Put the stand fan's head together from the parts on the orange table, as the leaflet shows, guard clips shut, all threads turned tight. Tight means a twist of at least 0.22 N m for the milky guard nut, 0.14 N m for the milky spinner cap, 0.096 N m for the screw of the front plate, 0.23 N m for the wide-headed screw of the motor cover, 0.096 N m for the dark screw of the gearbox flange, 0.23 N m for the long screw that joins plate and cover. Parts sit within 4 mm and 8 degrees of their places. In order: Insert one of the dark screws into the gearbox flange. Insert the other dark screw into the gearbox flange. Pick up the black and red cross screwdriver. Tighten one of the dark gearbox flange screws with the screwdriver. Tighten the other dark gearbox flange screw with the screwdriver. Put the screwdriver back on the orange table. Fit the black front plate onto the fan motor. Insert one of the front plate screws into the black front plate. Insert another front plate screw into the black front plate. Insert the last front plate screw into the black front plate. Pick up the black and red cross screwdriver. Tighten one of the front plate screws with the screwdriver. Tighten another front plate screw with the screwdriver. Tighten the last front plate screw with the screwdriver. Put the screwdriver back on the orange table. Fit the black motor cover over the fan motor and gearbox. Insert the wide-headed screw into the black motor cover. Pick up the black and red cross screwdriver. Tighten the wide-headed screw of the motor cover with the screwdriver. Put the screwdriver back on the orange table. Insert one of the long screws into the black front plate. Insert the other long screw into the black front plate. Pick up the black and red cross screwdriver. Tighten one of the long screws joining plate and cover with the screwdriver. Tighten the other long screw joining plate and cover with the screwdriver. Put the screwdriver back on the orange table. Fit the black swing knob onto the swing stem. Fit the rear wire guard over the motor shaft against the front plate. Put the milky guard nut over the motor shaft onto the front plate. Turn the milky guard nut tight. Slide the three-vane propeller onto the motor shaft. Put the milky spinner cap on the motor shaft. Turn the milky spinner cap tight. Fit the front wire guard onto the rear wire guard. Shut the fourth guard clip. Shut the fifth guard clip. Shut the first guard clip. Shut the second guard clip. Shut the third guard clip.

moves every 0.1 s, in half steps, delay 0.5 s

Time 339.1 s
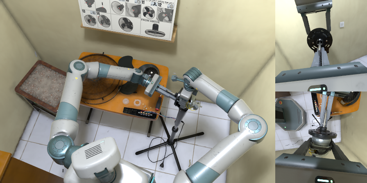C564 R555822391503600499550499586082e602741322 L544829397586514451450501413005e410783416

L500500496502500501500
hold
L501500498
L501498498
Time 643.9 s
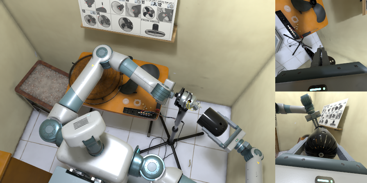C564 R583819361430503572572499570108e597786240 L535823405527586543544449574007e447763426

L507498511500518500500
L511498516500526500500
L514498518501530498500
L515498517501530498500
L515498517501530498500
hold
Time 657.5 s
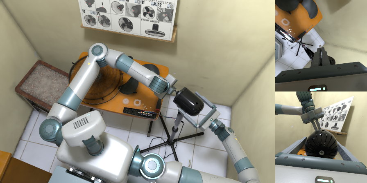C564 R559819387431495572572499570128e606785262 L539823409537586534561450561007e441765429

R451404500530468460490 L429492474485498505495
R415392527536462450472 L415546482477496507500
R396390541540458443460 L409592495469494509496
R389396553545460436471 L407624506464492508500
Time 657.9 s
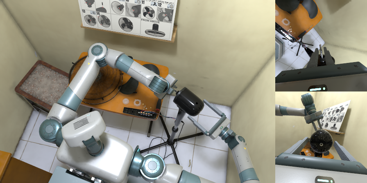C564 R569817375429496570570496571097e603784252 L538819408537586534561450561024e440763429

R387404564550460432470 L408636511461488509497
R391422569553460430500 L412642513461484506500
R392436574558460430497e524442642 L416642514464480506500
R392450583561458429500e517434654 L417642519465478504500
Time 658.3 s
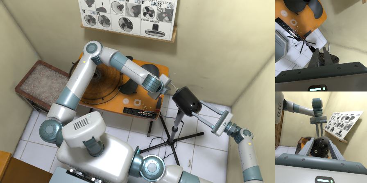C564 R561802376417504556552468579047e604783256 L527823405534590526561458567015e432767434

R388462593562458430500e506426664 L418642522466474502500
R388474600563456433500e492422674 L419642527467472500500
R393482600561458439500e483428664 L423642530469470500503
R421488573546470456500e480446622 L432636526474474500500
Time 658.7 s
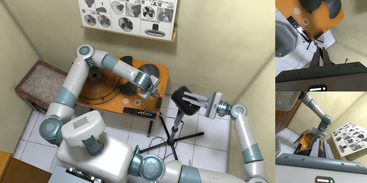C564 R544789387412524540516434573014e609777275 L513845407529595509557475578012e417785440

R453492541 L445628520481478500496
L465616511488486500500
R496498500504498498500 L481600504
L492570502
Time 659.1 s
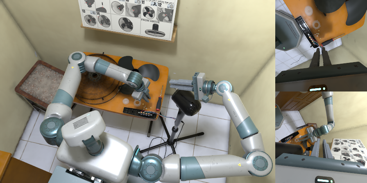C564 R525784405417546530468415542014e610765301 L499870412528596494543493590015e401803440

L496538502500498500500
R496498500 L497514501
hold
hold
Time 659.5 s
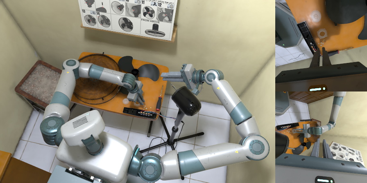C564 R521784408419550530460415533014e608761309 L494887414529595489536500593011e391815437

hold
hold
hold
hold
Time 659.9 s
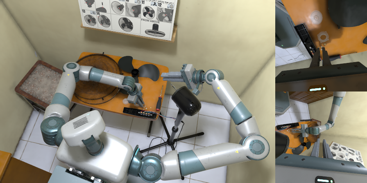C564 R521784408419550530460415533014e608761309 L494892414529595489535500593011e391818436

hold
L500498500
L500500500
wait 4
L513502494
L529508487501498503500e540500499
L542512482
L545514481501498506500
L536518485
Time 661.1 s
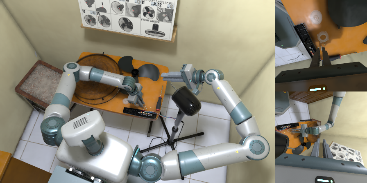C564 R521784408418550530460415533014e608761309 L494892414529595489536500593011e391818436

L522522488501498503500
L509520494
hold
hold
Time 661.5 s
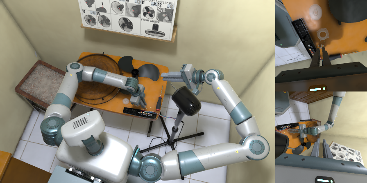C564 R521784408419550530460415533014e608761309 L500894412527596490535500594011e398819435

hold
hold
L500506500
L500512500
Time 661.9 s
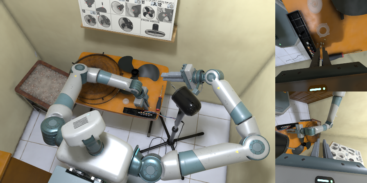C564 R521784408419550530460415533014e608761309 L502897411526596490534501594011e402821434

hold
hold
hold
hold
hold
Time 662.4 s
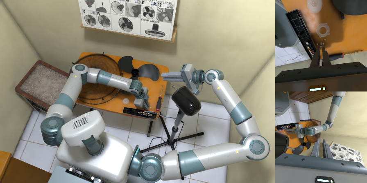C564 R521784408419550530460415533014e608761309 L503898411526596490534500594011e402821434

L499500497
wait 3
L497504498
L497508498
L497514498
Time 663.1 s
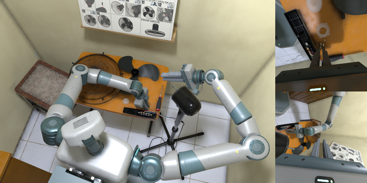C564 R521784408418550530460415533014e608761309 L503899411526596490534500594011e403822434

L498514499
L498510499
hold
hold
hold
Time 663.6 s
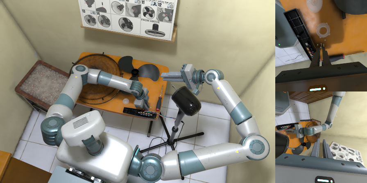C564 R521784408418550530460415533014e608761309 L503900411526596490534500594011e403823433

L497500501
L498496499
L498492499
L498488499
hold
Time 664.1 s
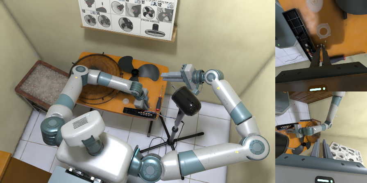C564 R521784408418550530460415533014e608761309 L503901411526596490534500594011e403823433

hold
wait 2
L497498501500500500497
hold
hold
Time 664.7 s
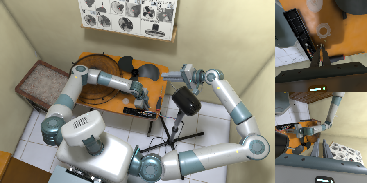C564 R521784408418550530460415533014e608761309 L503900411526596490534500594011e403823434

L498498499500500500497
hold
hold
hold
hold
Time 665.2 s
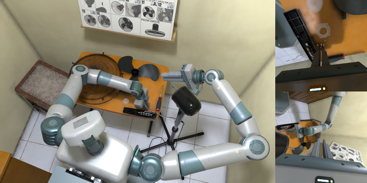C564 R521784408418550530460415533014e608761309 L503900411526596490534500594006e402823434

L498468499
L498438499499498497500
L500404500494488491500
L503386499486474484500
L509376501474458474500
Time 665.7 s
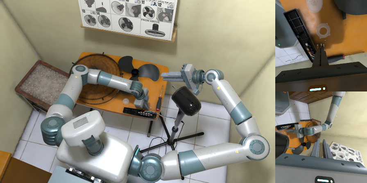C564 R521784408418550530460415533014e608761309 L503900411526596490534501594001e403823434

L511376502465446466500
L512376503456438461500e406512496
L511376505451434458500e403520489
L508372505447436457500
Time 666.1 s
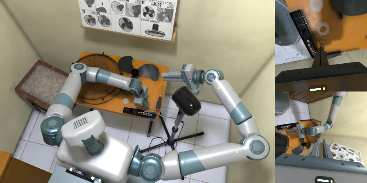C564 R521784408418550530460414533014e608761309 L503888411530595489529502596001e400818436

L507370504444438458500
L506366506441442458500
L503364507438444456500
L500360507435448457500
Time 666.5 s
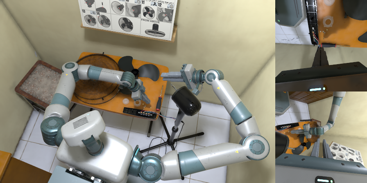C564 R521784408418550530460415533014e608761309 L505869412552584483500519598001e387818436

L496360510433452456500e437538468
L494358510430456457500e447536467
L492356509427462454500e456540465
L489356510425466453500e464546463
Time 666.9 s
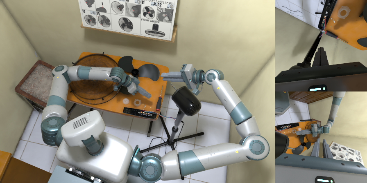C564 R521784408418550530460414533014e608761309 L507849412574564481477551583001e374823432

R496498500502500501500 L486356510425472453500
R481494504506500513500 L484356511424478452500
R463488510509500527500 L479356511425482451500
R451484514514500537500 L479358511423488450500e511564460
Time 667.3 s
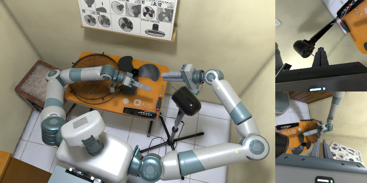C564 R521784408418550530460414533014e608761309 L506827414591538483475582552001e365828428

R449482518515500540500 L483364508426492452500e530570460
R462484512511502531500 L506386499443496460500e564568469
R477490507 L531414489461498471500e589562478
L535448486479498485500e578542488
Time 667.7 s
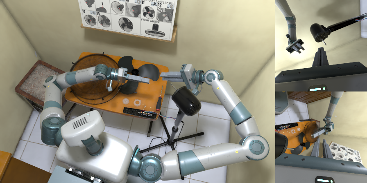C564 R519783409416544531465412531014e608763310 L504805416599509487493599512001e362836422

Le551522494
hold
hold
hold
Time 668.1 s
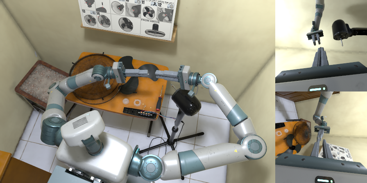C564 R513781411410527534481405526014e609770311 L504786416598483491515597479001e369846417

hold
hold
hold
hold
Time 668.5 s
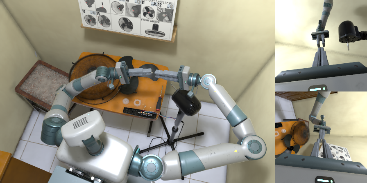C564 R512781411410526534483405525014e609771311 L507783415598480493518595475001e375849416

R498498496 L498500496
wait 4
R482502506
R471504513502498501500
R471504513
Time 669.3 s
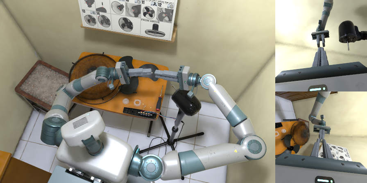C564 R512781411410526534482405525014e609771311 L508783415598480493518595475001e375850416

hold
hold
R495498497
hold
R497498498
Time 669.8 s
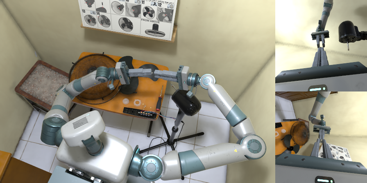C564 R510782412409525534483405525014e609771314 L508783415598480493518595475001e375850416

hold
R493500500498500499500
R487500501498502499500
hold
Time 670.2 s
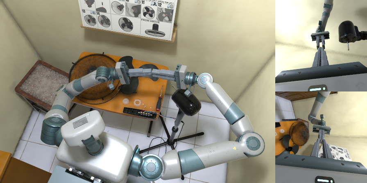C564 R509782413409525533483405525014e609771315 L508783415598480493518595475001e375850416

hold
hold
hold
R497498498
R496498500
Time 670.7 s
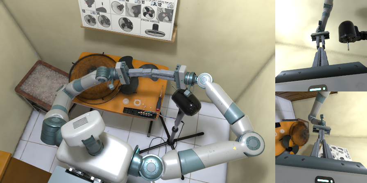C564 R508782413409525533483405525014e608771315 L508783415598480493518595475001e375850416

hold
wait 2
R497498498500500500496
hold
R497498498500500500497
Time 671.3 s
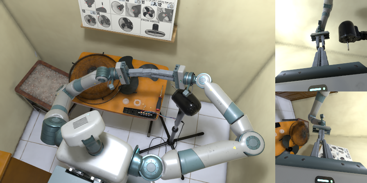C564 R507782413409526534483405525014e608771315 L507783415598480493518595475001e375850416

hold
hold
hold
R497498498500500500497
hold
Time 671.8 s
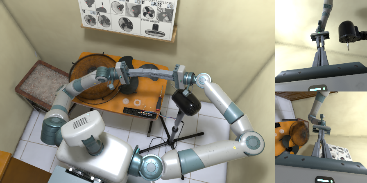C564 R507782413409525534483405525009e608771315 L507783415598480493518595475001e375850416

hold
hold
L498498499500500500512
hold
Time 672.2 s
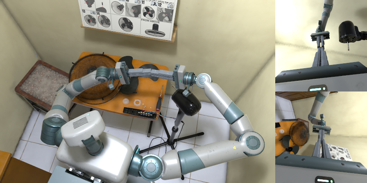C564 R507782413409526534483405526007e608771315 L507783415598480493518595475001e375850416

hold
hold
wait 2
R527496491497502501500e503500483 L478506505506500501500
R559494485493506503500e509500456 L463514510517500506503
